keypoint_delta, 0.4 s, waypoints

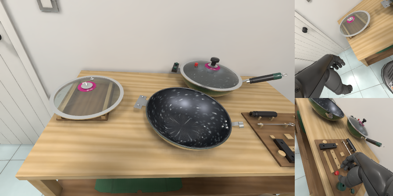R 664 397 267, 0 100 0, -61 0 80, 22, tips 15 29 125, 23 65 126, 6 65 125, -10 40 66, -21 39 59. L -389 258 108, 5 97 -26, 16 -26 -95, 67, tips 15 -6 124, 21 -88 126, 4 -87 125, -12 -88 122, -27 -87 110. Base. Head -30 33. Camera 461, 4 64 77, 100 -6 0

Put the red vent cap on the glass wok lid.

R498500501500500499500500499t500499500i500500500m500500500r500500500l501500500 L500500500500501505501499496t500499500i500499500m500500500l499497498
